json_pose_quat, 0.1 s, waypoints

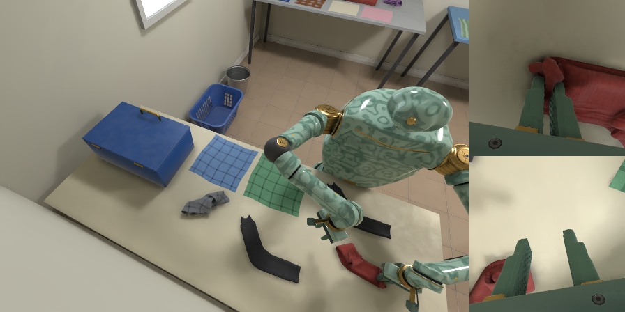R 505 -103 114, 0 -1 -100, -77 -64 0, 35. L 543 174 17, -1 -6 -100, -9 -99 6, 8. Base. Camera 852 -326 960, -51 -23 -83, -42 91 1
{"right": {"position": [0.505, -0.103, 0.114], "rotation": [0.003, 0.907, -0.422, 0.003], "gripper": 0.035}, "left": {"position": [0.543, 0.174, 0.017], "rotation": [0.031, 0.999, -0.044, -0.003], "gripper": 0.008}, "base": [0.000, 0.000, 0.000]}

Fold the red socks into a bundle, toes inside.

{"right": {"position": [0.510, -0.114, 0.114]}, "left": {"position": [0.541, 0.167, 0.037], "rotation": [0.024, 0.999, -0.043, -0.005], "gripper": 0.005}}
